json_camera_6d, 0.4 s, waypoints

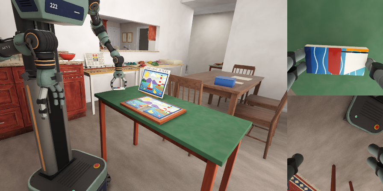R -342 45 558, -5 95 32, -12 -32 94, 103, tips 0 -61 146, 12 60 146, -12 60 146. L -218 -73 1305, -5 95 32, 95 -6 31, 93, tips 0 56 146, 12 -53 147, -12 -53 147. Base. Camera 422, 5 -95 -32
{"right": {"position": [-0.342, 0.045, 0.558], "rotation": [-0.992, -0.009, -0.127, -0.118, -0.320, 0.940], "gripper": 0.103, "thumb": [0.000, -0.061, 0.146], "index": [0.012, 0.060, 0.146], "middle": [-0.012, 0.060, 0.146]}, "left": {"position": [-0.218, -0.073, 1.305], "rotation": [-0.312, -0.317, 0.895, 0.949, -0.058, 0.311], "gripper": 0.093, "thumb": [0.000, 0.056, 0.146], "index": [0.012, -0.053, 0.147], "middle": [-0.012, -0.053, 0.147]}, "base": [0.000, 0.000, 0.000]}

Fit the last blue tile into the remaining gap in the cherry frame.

{"right": {"position": [-0.343, 0.045, 0.558], "rotation": [-0.992, -0.008, -0.127, -0.118, -0.322, 0.940], "gripper": 0.103, "thumb": [0.000, -0.061, 0.146], "index": [0.012, 0.060, 0.146], "middle": [-0.012, 0.060, 0.146]}, "left": {"position": [-0.184, -0.043, 1.218], "rotation": [-0.472, -0.306, 0.827, 0.880, -0.107, 0.463], "gripper": 0.078, "thumb": [0.000, 0.048, 0.147], "index": [0.012, -0.046, 0.147], "middle": [-0.012, -0.046, 0.147]}, "base": [0.000, 0.000, 0.000]}
